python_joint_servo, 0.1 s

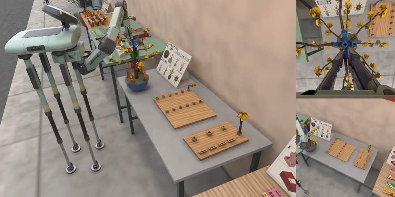R joints 45 124 -51 96 -55 114 56, 592 109 464, 14 3 -99, 24 -97 0, 12. Torso joints 601. Base. Camera 670 -1701 1070, 1 83 -56, 99 -7 -8
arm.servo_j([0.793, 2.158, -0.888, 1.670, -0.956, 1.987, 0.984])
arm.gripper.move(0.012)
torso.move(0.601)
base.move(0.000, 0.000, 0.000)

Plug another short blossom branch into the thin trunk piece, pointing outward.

arm.servo_j([0.795, 2.154, -0.889, 1.676, -0.959, 1.983, 0.984])
arm.gripper.move(0.000)
